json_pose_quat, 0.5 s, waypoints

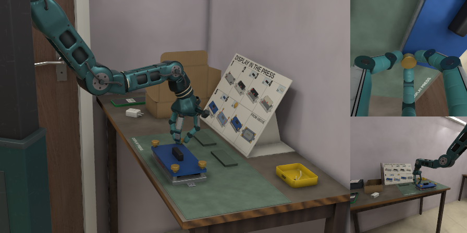R 428 -336 61, -7 12 -99, -48 87 14, 23, tips 0 -20 153, 17 10 153, -17 10 153. Base. Camera -1162 -755 731, 91 25 -34, 27 -96 2
{"arm": {"position": [0.428, -0.336, 0.061], "rotation": [0.017, 0.250, -0.966, -0.069], "gripper": 0.023, "thumb": [0.000, -0.020, 0.153], "index": [0.017, 0.010, 0.153], "middle": [-0.017, 0.010, 0.153]}, "base": [0.000, 0.000, 0.000]}

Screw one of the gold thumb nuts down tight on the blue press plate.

{"arm": {"position": [0.427, -0.336, 0.061], "rotation": [-0.020, -0.313, -0.947, -0.069], "gripper": 0.005, "thumb": [0.000, -0.003, 0.145], "index": [-0.002, -0.001, 0.141], "middle": [0.003, -0.001, 0.141]}}
